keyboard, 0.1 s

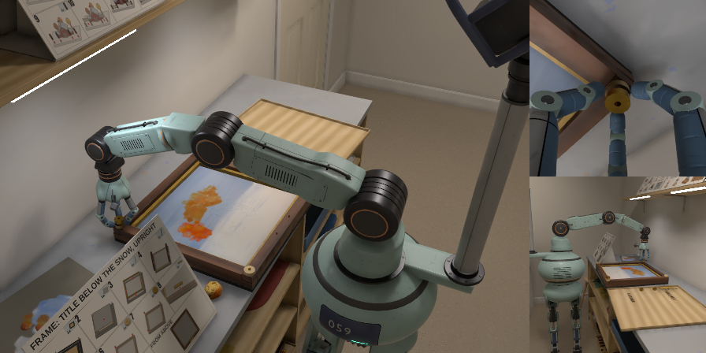R -399 1033 1221, 0 100 2, -97 0 26, 33, tips 0 -24 147, 21 12 147, -21 12 146. Base. Camera 1110, 1 59 81, 100 -1 0

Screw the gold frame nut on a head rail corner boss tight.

> q13 x1
